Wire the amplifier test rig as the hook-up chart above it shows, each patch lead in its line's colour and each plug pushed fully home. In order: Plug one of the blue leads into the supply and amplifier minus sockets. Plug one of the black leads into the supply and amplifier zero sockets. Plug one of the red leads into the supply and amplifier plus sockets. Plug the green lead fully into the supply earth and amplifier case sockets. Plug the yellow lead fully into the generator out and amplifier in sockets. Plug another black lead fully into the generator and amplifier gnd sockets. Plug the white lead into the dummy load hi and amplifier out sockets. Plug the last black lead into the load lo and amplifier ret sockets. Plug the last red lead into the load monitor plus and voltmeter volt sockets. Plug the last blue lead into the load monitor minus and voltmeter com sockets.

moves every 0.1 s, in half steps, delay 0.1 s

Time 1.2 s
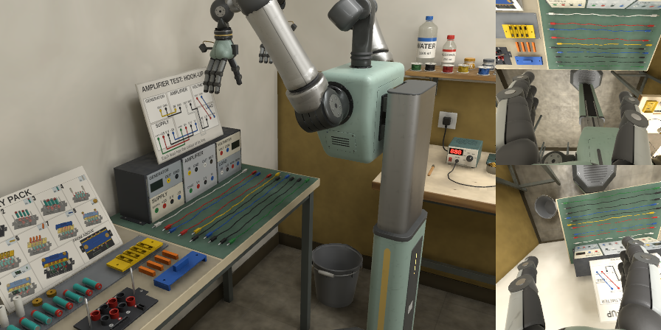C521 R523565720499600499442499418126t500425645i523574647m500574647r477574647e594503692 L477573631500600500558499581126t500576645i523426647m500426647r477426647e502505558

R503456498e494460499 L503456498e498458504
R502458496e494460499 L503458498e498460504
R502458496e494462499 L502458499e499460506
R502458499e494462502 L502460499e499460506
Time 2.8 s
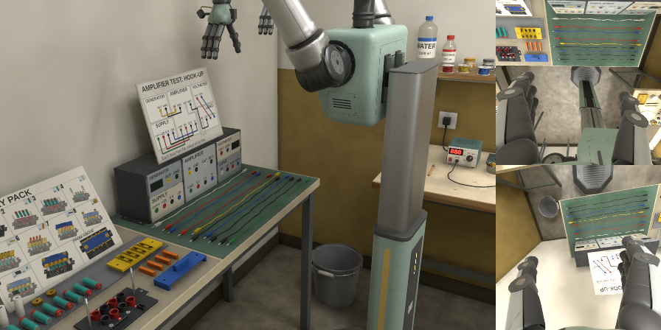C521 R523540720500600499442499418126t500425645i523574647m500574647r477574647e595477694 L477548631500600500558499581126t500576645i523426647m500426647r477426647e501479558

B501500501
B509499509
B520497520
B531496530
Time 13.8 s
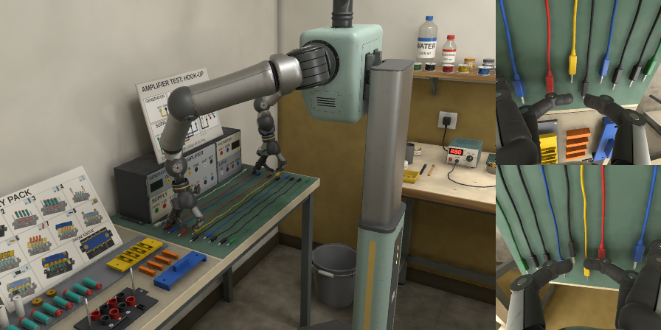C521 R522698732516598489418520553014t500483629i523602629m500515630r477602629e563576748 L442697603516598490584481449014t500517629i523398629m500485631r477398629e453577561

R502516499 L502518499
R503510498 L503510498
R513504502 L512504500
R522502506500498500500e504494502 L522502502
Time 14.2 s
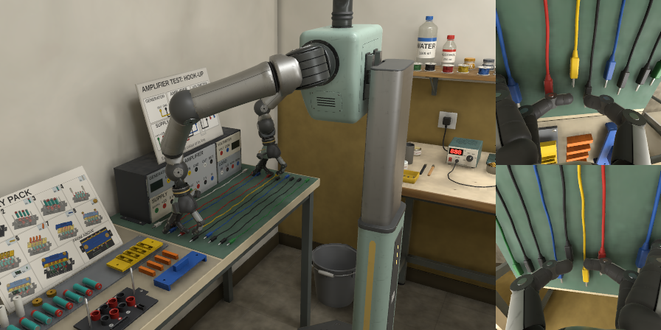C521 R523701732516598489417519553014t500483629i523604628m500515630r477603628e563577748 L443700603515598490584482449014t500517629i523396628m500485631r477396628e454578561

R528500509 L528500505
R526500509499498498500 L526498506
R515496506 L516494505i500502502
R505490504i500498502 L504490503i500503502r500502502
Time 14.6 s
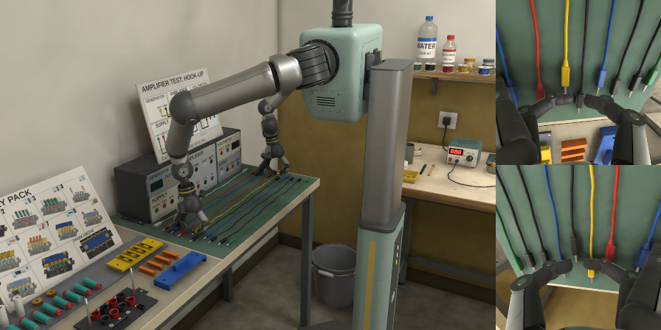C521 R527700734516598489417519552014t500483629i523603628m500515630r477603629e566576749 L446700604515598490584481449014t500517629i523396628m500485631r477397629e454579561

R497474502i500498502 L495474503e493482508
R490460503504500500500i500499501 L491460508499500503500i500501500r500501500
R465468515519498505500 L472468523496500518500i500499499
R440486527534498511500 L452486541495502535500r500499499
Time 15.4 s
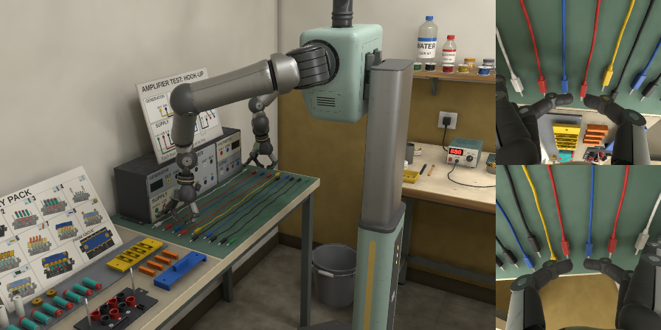C521 R508697743507597522415494553014t500483629i523600632m500515630r477603629e554574745 L430697617483597484585506448014t500517629i523398629m500485631r477400632e453576573

R484502504i500504496 L490502510498500513500
L501500502
Ri500504497 Lr500499499
R502498499
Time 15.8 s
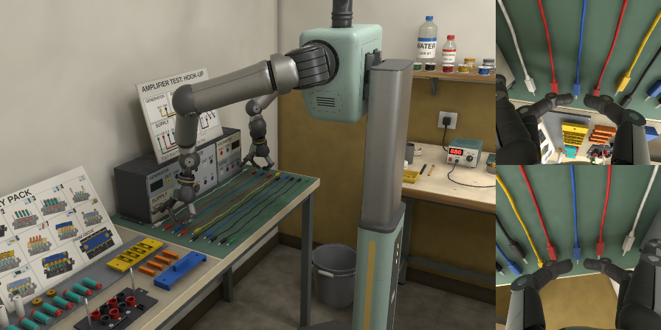C521 R507697743506597524415492553014t500483629i523600631m500515630r477603629e552575744 L429697617479596483585509448014t500517629i523398629m500485631r477397628e454577576

Ri500503497
Ri500501499
R502498499
L502500496
hold
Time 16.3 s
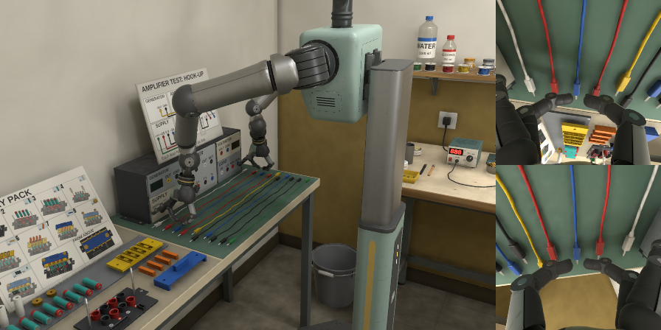C521 R507697744506597524415492553014t500483629i523603629m500515630r477603629e552575744 L429697617480596483585509448014t500517629i523398629m500485631r477397629e454577576

hold
hold
L498508504t500502500m500498500
L495518507501498497500
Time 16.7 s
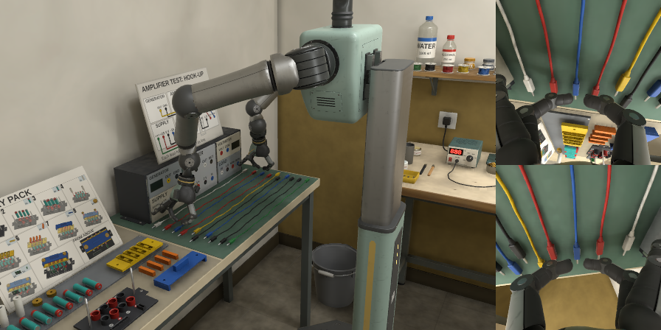C521 R507697744506597524415492553014t500483629i523603629m500515630r477603629e552575744 L429698617480596483585509448014t500517629i523398629m500485631r477397629e454578576

L497524506
L497526506
L501522502
L501514497
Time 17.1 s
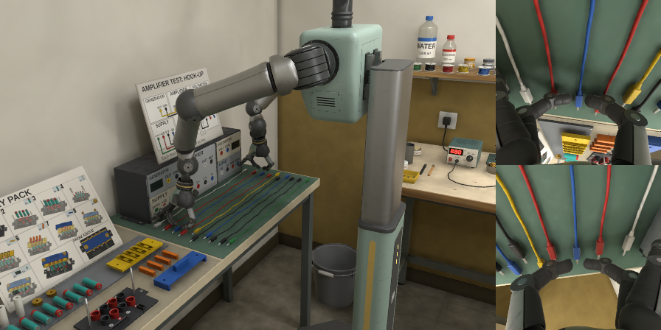C521 R507697744506597524415492553014t500483629i523603629m500515630r477603629e552575744 L428703619481597483586508449017t500518629i523398629m500483631r477397629e456582579

L493506483
L487504473e498498492
hold
L499506494
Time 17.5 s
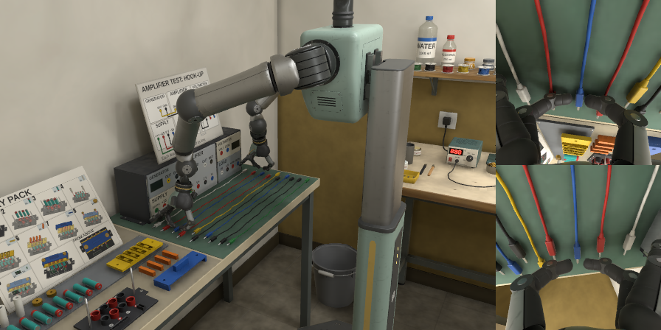C521 R507697744506597524415492553014t500483629i523603629m500515630r477603629e552575744 L426704616481597483586508449016t500518628i523398629m500484630r477397629e455581578

L506504503
L509504508t500498501m500501501
Lt500495501m500504501
hold
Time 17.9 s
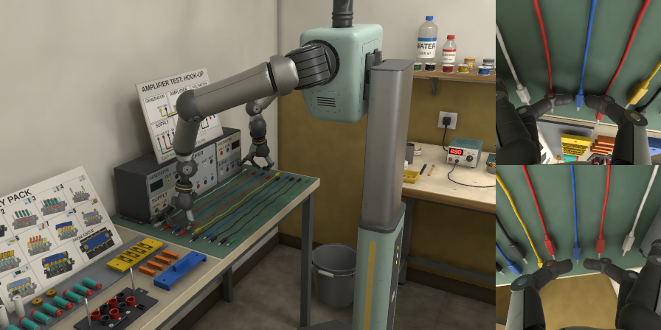C521 R507697744506597524415492553014t500483629i523603629m500515630r477603629e552575744 L427704618481597483586509449014t500517629i523398629m500485630r477397629e456582579

L504504500t500495500m500504501
L503504498500498500500t500496499m500505500
Lt500499499m500502500
Lt500499498i500501501m500503498r500501501
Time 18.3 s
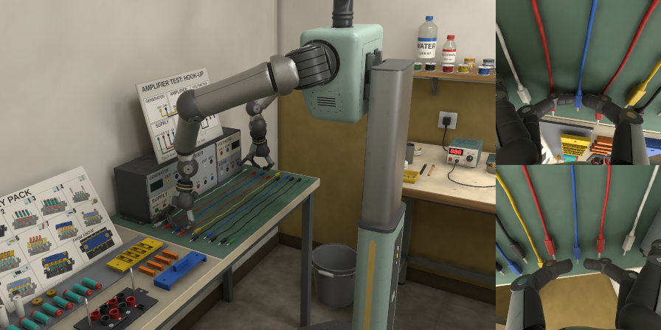C521 R507697744506597524415492553014t500483629i523603629m500515630r477603629e552575744 L427704618480597484586509450008t500514629i523398629m500488631r477397629e456582579

Lt500496498i500503503m500506497r500505504
Lt500495497i500506505m500508496r500506505
Li500506505r500506505
Li500506505r500506505
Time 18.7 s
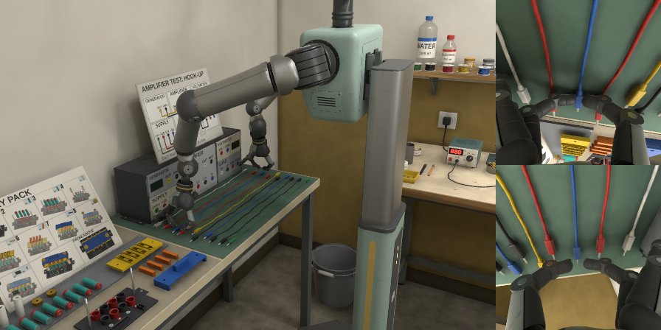C521 R507697744506597524415492553014t500483629i523603629m500515630r477603629e552575744 L427704618480597484586509450006t500514629i523403634m500490629r477403634e456582579

Li500506505r500506505
Li500507505r500507505
Li500507504r500507505
L501496497i500507504
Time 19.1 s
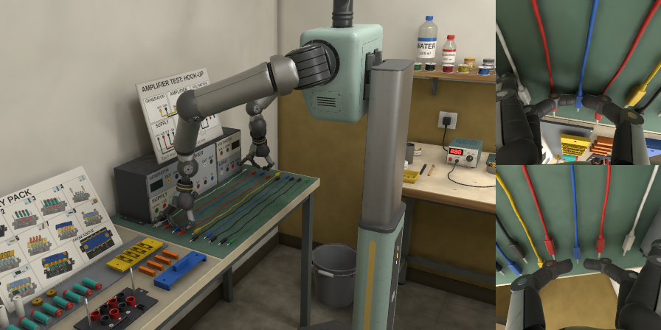C521 R507697744506597524415492553014t500483629i523603629m500515630r477603629e552575744 L427704618480597484586509450006t500514628i523408637m500490629r477408638e455582579

R500498496 L501488493i500507504r500506504
R496498489502502499500 L495484487t500495498i500507504
R491498480503506501500 L490482478i500507504
R489496476503508501500 L488488475i500507504r500502501
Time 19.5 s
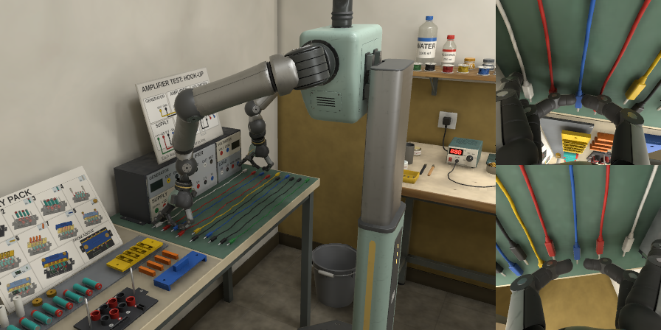C521 R505697741506597525417491555014t500483629i523603629m500515630r477603629e551576743 L426701615480597483586509450006t500513629i523416642m500489630r477413641e454580576

R489496476502506499500 L488496475
R494498485 L493498483i500506503r500502501
hold
Lr500502501
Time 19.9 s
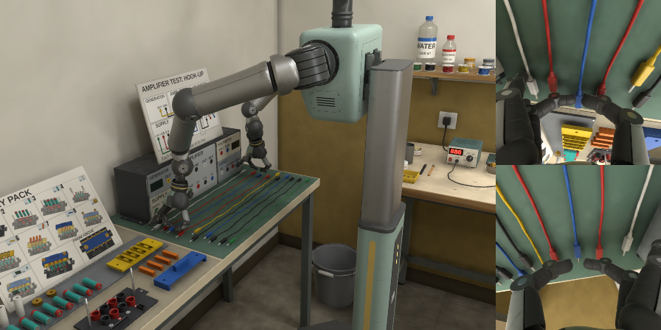C521 R504697739507596525418491557014t500483629i523603629m500515630r477603629e548577741 L424700612481597484586509450006t500513629i523420644m500489630r477415642e454579573

hold
hold
Lr500502501
R501504497
R498516497498500501500
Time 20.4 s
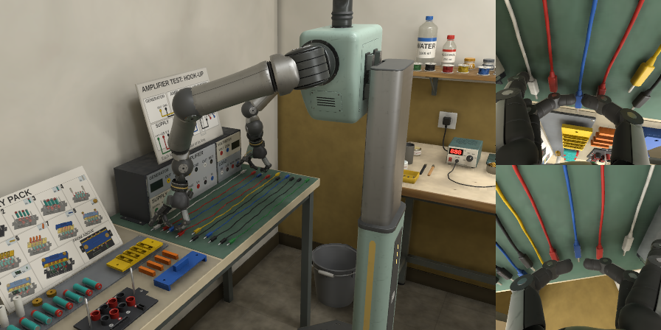C521 R504697739507596525418491557014t500483629i523603629m500515630r477603629e548577741 L424700613480597483586509450006t500513629i523420644m500489630r477417643e454579573

R496524498
R496528498 Lr500502501
R498526497501498502500
R501518497
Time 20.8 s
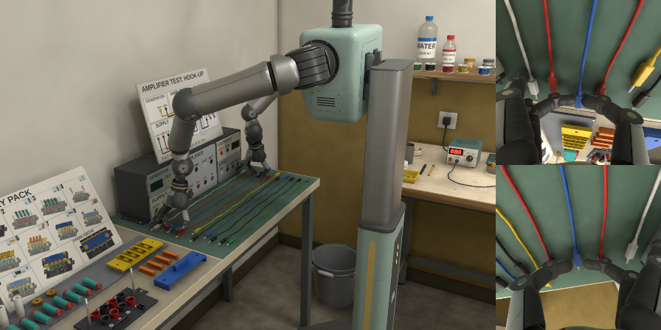C521 R503703738507597525418492557014t500483628i523603629m500515630r477603629e547580739 L424700613480597483586509450006t500513629i523420644m500489630r477418644e454579573

R504518500t500501501m500499500
Rt500504502m500495500
R505516504501500502500
Rt500503502m500495500
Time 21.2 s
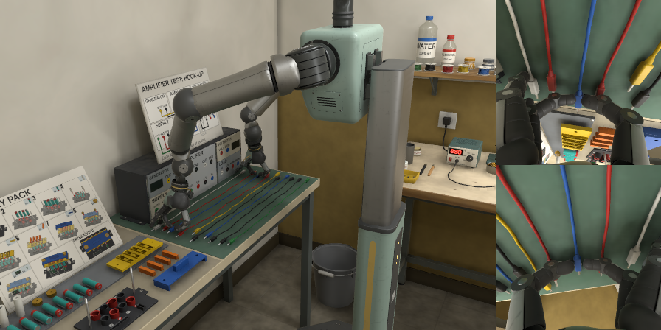C521 R502703738507597524418492556008t500488627i523603629m500513631r477603629e546581738 L424701612481597484586509450006t500513629i523421644m500489630r477419644e454579573

Rt500498502i500499501m500499499 L501498502
Rt500499501i500497503m500495498r500497502
Rt500501499i500494505m500492496r500494505
Rt500502499i500494505r500494505
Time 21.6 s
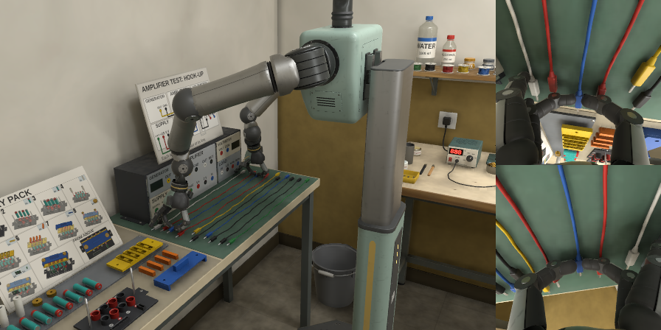C521 R501704738507597524418492556006t500489627i523602630m500512630r477601631e546581738 L424701612481597484586509450006t500513629i523421645m500489630r477419644e454579574

Ri500494505r500494505
R512510500i500494505r500494505
Ri500494505r500493505
Ri500493505r500493504
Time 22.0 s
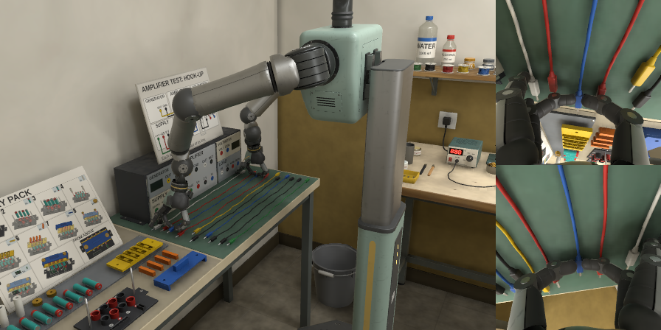C521 R502704738507597524418492556006t500489627i523595636m500512630r477594636e546581738 L424701612481597483586509450006t500513629i523421645m500489630r477419644e454579574

Rm500491496r500493504
Rr500493504
R512502500 L502490499
R511494499t500503500i500496502r500493504 L502482499
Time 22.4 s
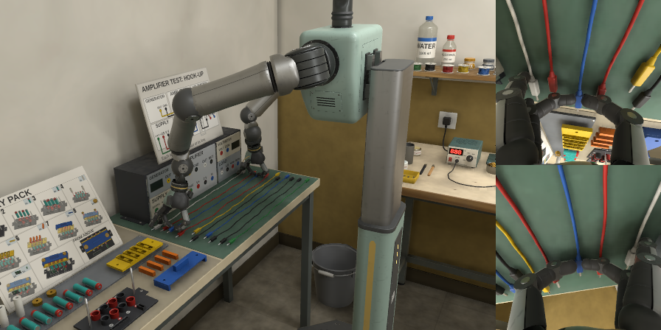C521 R502704738507597525418491556006t500489627i523591638m500512630r477589639e547581738 L424700612481597483586509450006t500513629i523421645m500489630r477419644e454579573

R503492494 L496484493
R494494485i500496502r500493504e485496490 L490490483e497488495
R487496477i500494503m500492496r500493504 L487494477
R487500477i500494503 L487498477
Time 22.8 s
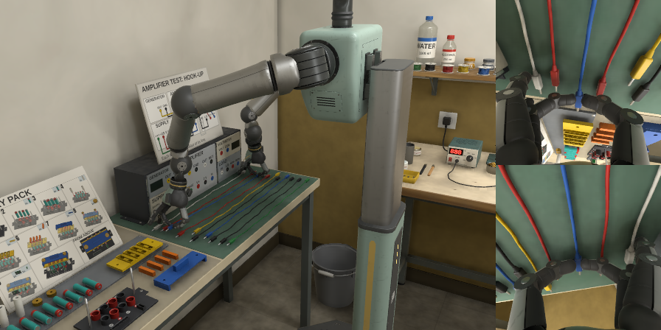C521 R501703736506597525418491556005t500488629i523587641m500511630r477583643e545580737 L423698610480597483586509450006t500513629i523422645m500489630r477419644e453576571

R494506485t500505497i500494503 L493500483
R500508496r500498501
Rt500503498i500502499m500495497r500503498
Rt500499500i500511493m500500499r500509494
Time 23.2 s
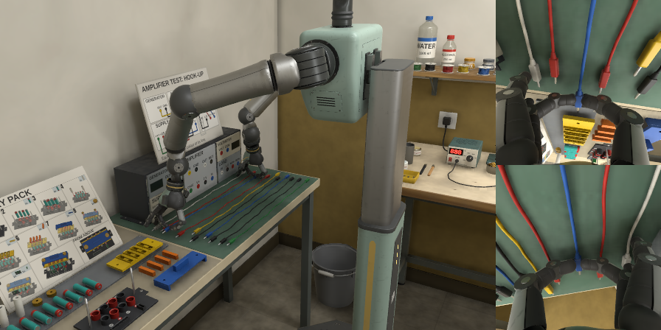C521 R500703734506596526418490557005t500488628i523583643m500511630r477582644e544581736 L421698608481597483586509450006t500513629i523422645m500489630r477419644e453576570

Rt500496501i500510494m500504500r500519487
Rt500495501i500509495r500518488
R502502496t500495501i500511491m500504501r500514489
R503500498i500510492r500505495
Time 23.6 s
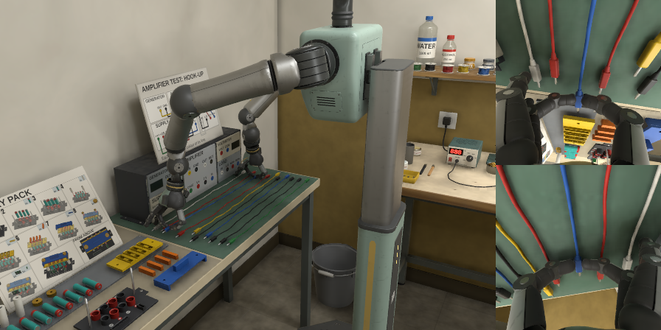C521 R499704734506597525418491556012t500484629i523595635m500514630r477602630e544582736 L421698608481597483586508450006t500513629i523422645m500489630r477419644e453576570

Rt500499500i500507494
Rr500502498
R503500501r500502498
R504502503
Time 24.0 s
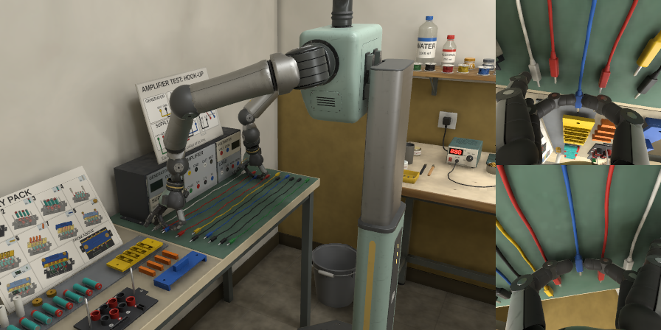C521 R500704734506597525418491556015t500483629i523602629m500515630r477599632e544582736 L421698608481597483586509450006t500513629i523422645m500489630r477419644e453576570

R504502502
R503502501r500502498
hold
Rt500503500m500497500r500505496
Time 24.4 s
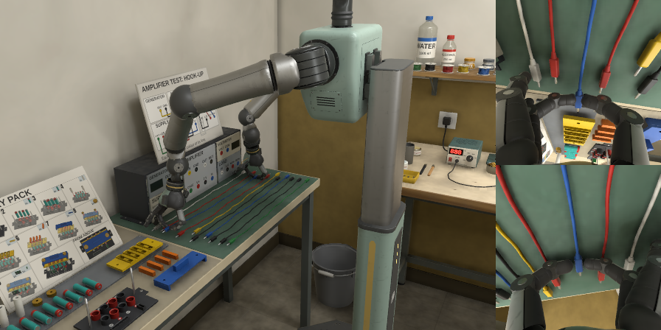C521 R500704734507597525418491556014t500483628i523602629m500515630r477597634e544582736 L421698608481597483586509450006t500513629i523422645m500489630r477419644e453576570

Rt500504501m500495500
hold
Rt500504501m500495500
Rt500499500m500498499
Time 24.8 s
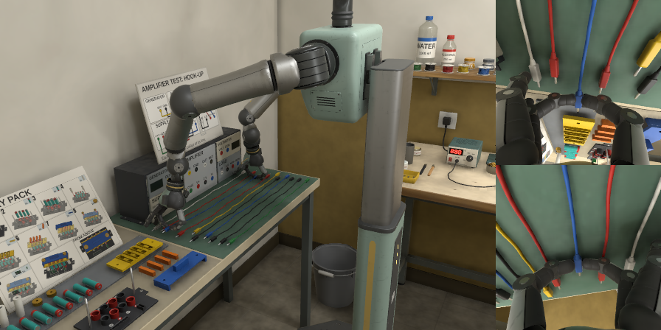C521 R500704734507597525418491556008t500486629i523602629m500512631r477601631e544582736 L421698608481597483586509450006t500513629i523422645m500489630r477419644e453576570

Rt500502499i500497502m500494497r500499500
Rt500504497i500494505m500491495r500496503
Ri500494505m500491495r500493506
Ri500494505r500494505
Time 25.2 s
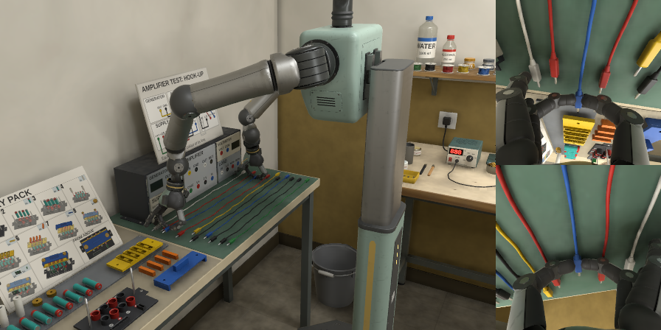C521 R500705734507597525418491556006t500487628i523598633m500511630r477595636e544582736 L421698608481597483586509450006t500513629i523422645m500489630r477419644e453576570

Ri500494505m500493496r500496503
Ri500493505m500492496r500496503
Rr500496503
Ri500493505
hold
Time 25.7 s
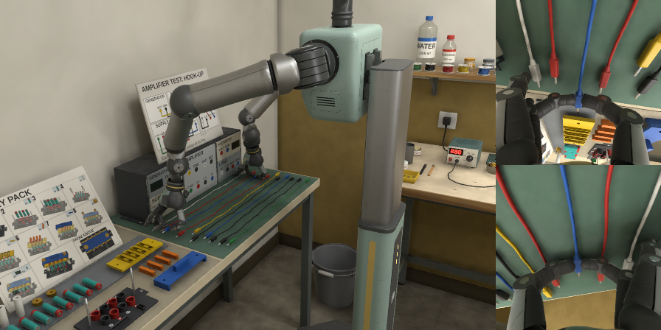C521 R499704734506597525418490556006t500487628i523594636m500511630r477592638e544582736 L421698608481597483586509450006t500513629i523422645m500489630r477419644e453576570

hold
L503496501
hold
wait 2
R509482495499494498500t500509495i500496503m500485491r500499500 L512494514500508500500t500490495i500496498m500514492r500499499
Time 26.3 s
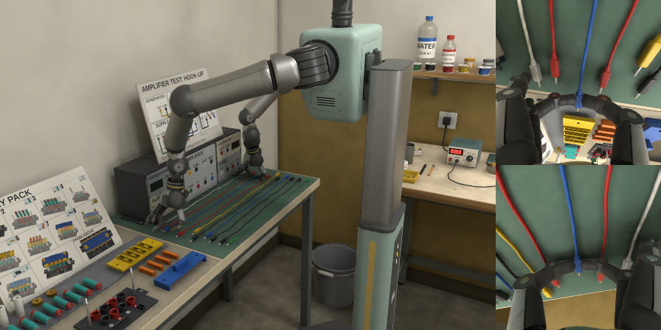C521 R499704734506597525418490556006t500487628i523594637m500511630r477591638e544582736 L421698608481597483586509450006t500513629i523422645m500489630r477419644e453576570

R512460489499486498500t500515491m500477483 L524488530502518499500t500485490m500523484r500498499
R509442483498466501500t500516489m500475480 L532482544504534500500t500482487i500497499m500527479r500500499
R502434476498446501500t500513492i500498501m500479486r500501500e512446525 L536480551505552502500t500482487i500501500r500502500
R493438463498438501500t500509494i500497502m500484490r500501500e502446515 L538480552505560502500i500502501m500528479r500502501e497490495
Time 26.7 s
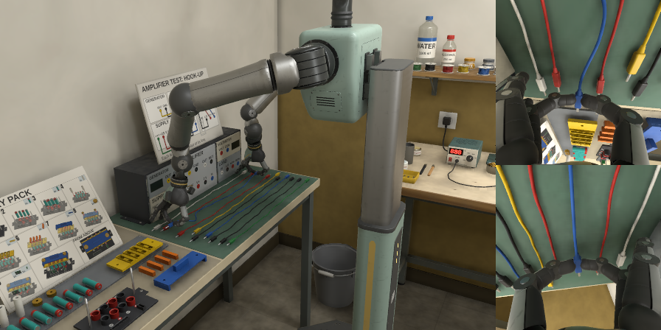C521 R501695731501597525409490540005t500487628i523590640m500510630r477586642e548573741 L426695616478597489575510434005t500513629i523419644m500490630r477419644e452573570

R479448450498438501500t500511494i500499501m500482489e491456505 L538480552505560502500i500503501r500502501
R468466443499438503500t500513492i500498501m500480486r500501499e480470493 L536482551507560501500r500502501
R460480438501438502500t500514490i500500499m500477483e483496491 L535482554507560501500
R456490438500438500500t500516489m500475480e487512489 L537482553504560500500e499500494
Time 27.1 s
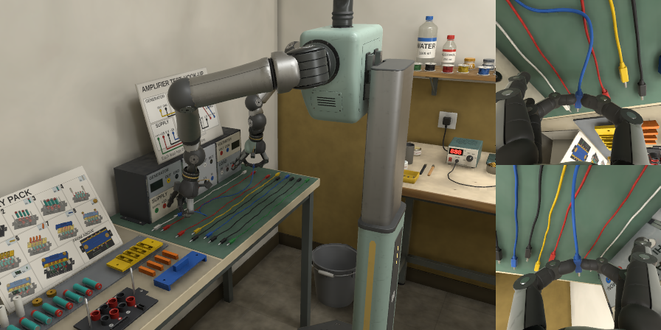C521 R495686720488597522401489493005t500487628i523586642m500510630r477586642e545567741 L433691628475597505537514408005t500513629i523422645m500490630r477421645e452570570

R455498440498438501500t500518488m500473478e479508484 L537480553504560500500
R450502443498438504500e469496478 L533484555507560501500
R448504449499438503500 L526486559507560501500
R442510459499436503500m500472478e478512481 L515496558505560502500e502506520
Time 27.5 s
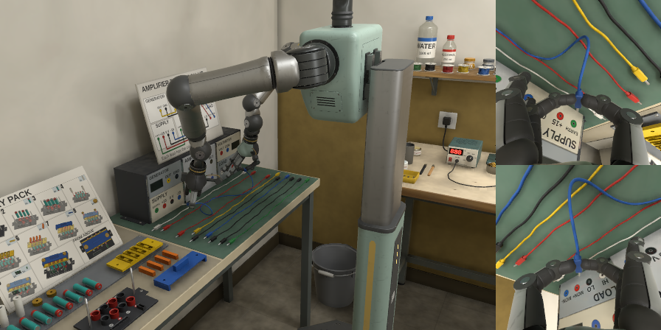C521 R484686707478597513415488448005t500488628i523584643m500511630r477584643e540567737 L441688641480596519493518402005t500513629i523422645m500490630r477422645e451569571

R437516474499438503500e486524483 L498502561507560501500e504516519
R439522493498442501500e483520482 L484512553507558501500e507520524
R445524508498450501500e486520483 L471518542505552502500e508528523
R459520516499470503500e495528487 L470518528503534501500e508530523
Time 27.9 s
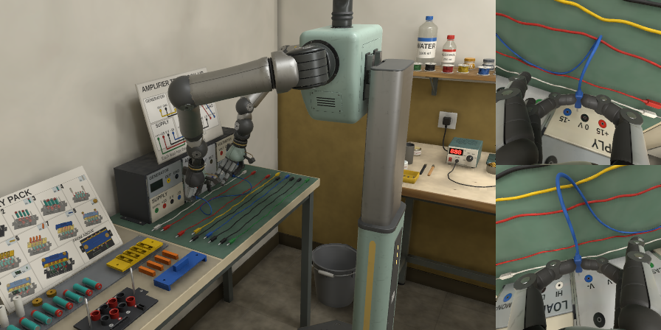C521 R470690703473596502446487417005t500488628i523584643m500511630r477584643e536571733 L439689653490595530451522415005t500513629i523422645m500490630r477422645e452573575

R474516515 L478514517
R489506509t500516488i500505497m500474479 L488506507
R501500502500500500500t500513491i500504498m500478484r500503498
Rt500509494i500502499m500483489r500502499
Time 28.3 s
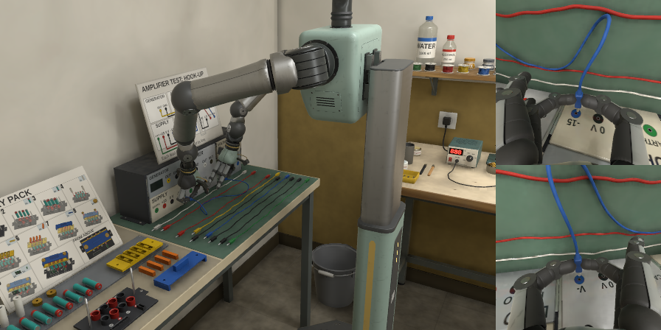C521 R465693705473596499454486412005t500488628i523586642m500511630r477584643e536574732 L434692657493595532443522421005t500513629i523422645m500490630r477422645e453575577

R502498499t500507495i500501499m500486491r500503498
R500500500i500501499 L502498499
R492500507501496502500r500504498 L498500505
R487500514501492502500 L493500513
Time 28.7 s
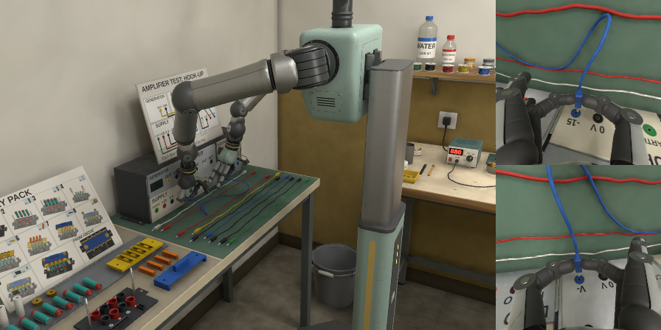C521 R465693705473596499454486412006t500487628i523584643m500510630r477584643e536574732 L434692657493595532443522421005t500513629i523422645m500490630r477422645e453575578

R486500512 L494500510
R492502507 L496502505
R498502501
Ri500506496m500486492r500499500 L500498500
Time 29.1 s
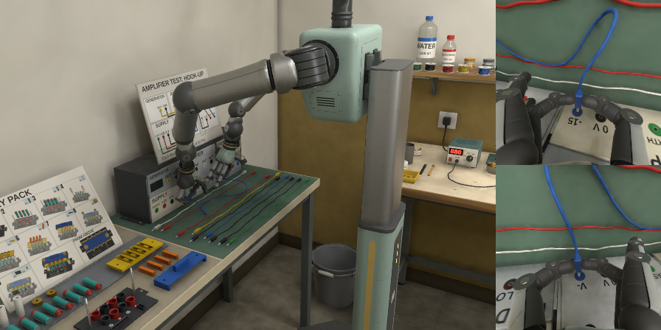C521 R462694708472596498457486411006t500487628i523583644m500510630r477588641e535575731 L433693659493595531443522421005t500513629i523422645m500490630r477422645e454576580

hold
R502498499r500498501
R500498500i500505497r500496502
R497500502501498502500 L498500501
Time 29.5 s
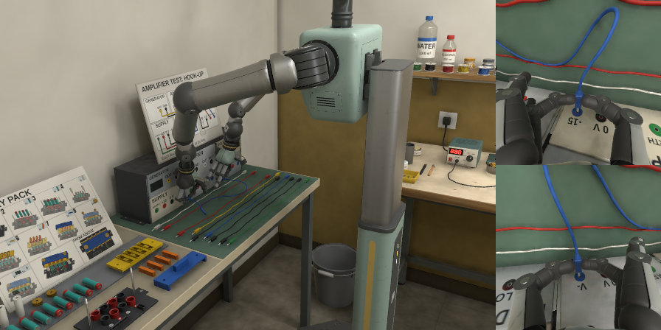C521 R462694708472596499457486411006t500487628i523584643m500510630r477586642e535575731 L432693659493595532443522421005t500513629i523422645m500490630r477422645e454576580

R492502502 L496502505
R492504502r500496502 L497502506
R492504502 L496502505
R491504505 L493504504501500502500
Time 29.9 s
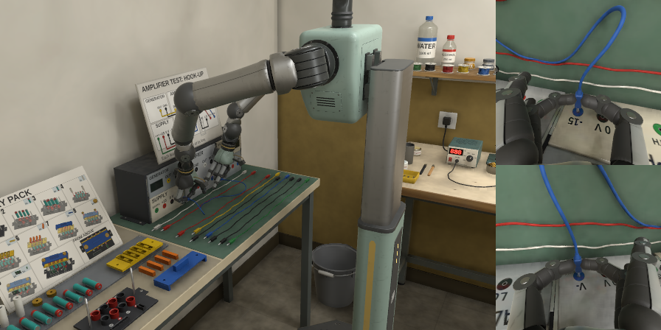C521 R460695709472596499458486410006t500487628i523588641m500510630r477581644e534576729 L431694660493595532443522421005t500513629i523422645m500490630r477422645e454577582

R490504503 L494504506
R490500503 L494500506
R491496508t500509495m500485491r500498500 L494496506
R489494509t500511494m500482489 L491496505
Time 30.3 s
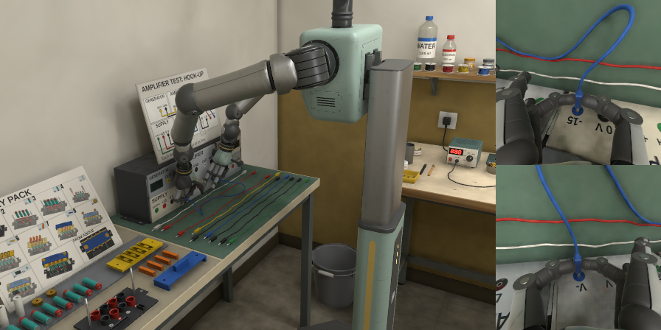C521 R458696709472596498458486410006t500487628i523588641m500510630r477580645e533577728 L430694661493595532443522421005t500513629i523422645m500490630r477422645e455578583

R487496510t500513492m500480486r500498501 L490496506
Rt500515491m500477484
Rt500516489m500475481
Rt500518488m500473478
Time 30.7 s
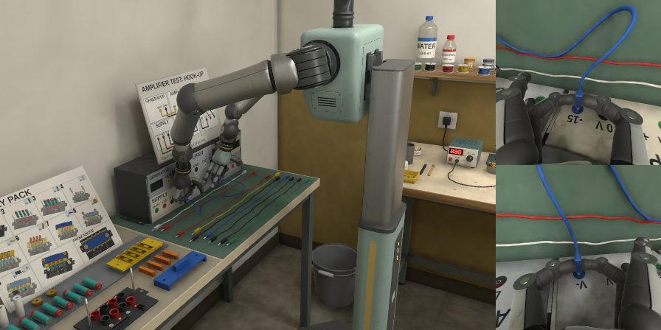C521 R458695710472596498458486410006t500487628i523588641m500510630r477578645e533577727 L429694661493595532443522421005t500513629i523422645m500490630r477422645e455578584

hold
hold
Rt500517488m500472478
hold
Rt500513491m500478484 Lt500486490m500522484
